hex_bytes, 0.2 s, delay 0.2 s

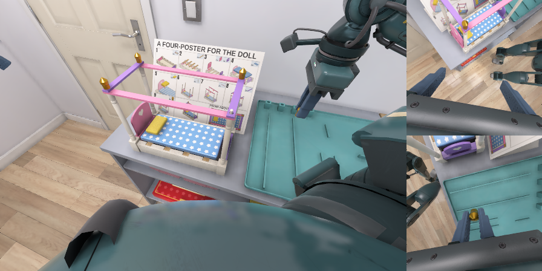R 239 252 299, 0 100 1, 31 -1 95, 17. L -366 140 250, 41 90 17, 39 0 -92, 110. Base. Head -27 49. Camera 493, 0 76 65, 100 0 0

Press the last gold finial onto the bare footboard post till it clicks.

9FF6F3706800800800FEF800800800800800800000800800800800800
